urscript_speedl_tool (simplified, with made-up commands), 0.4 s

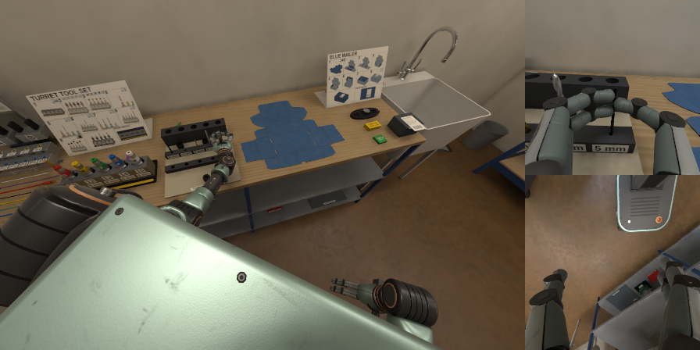R 307 690 -18, 0 100 1, -91 0 42, 126, tips 0 -75 146, 12 74 147, -12 74 147. L -219 636 676, -27 9 96, 96 0 27, 0, tips 0 10 129, 12 -6 130, -12 -6 131. Base. Head 24 57. Camera 737, 0 84 55, 100 0 0

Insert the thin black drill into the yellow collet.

right: speedl(in_tool([0.000, 0.000, 0.000, 0.00, 0.00, 0.00]), a=5)
right: rq_move(0)
right: set_thumb([0.000, 0.000, 0.000])
right: set_index([0.000, 0.000, 0.000])
right: set_middle([0.000, 0.000, 0.000])
left: speedl(in_tool([0.100, -0.047, -0.028, -0.11, 0.08, -0.08]), a=5)
left: rq_move(255)
left: set_thumb([0.000, 0.000, 0.000])
left: set_index([0.000, 0.000, 0.000])
left: set_middle([0.000, 0.000, 0.000])
set_base([0.000, 0.000, 0.000])
set_head([0.00, 0.00])
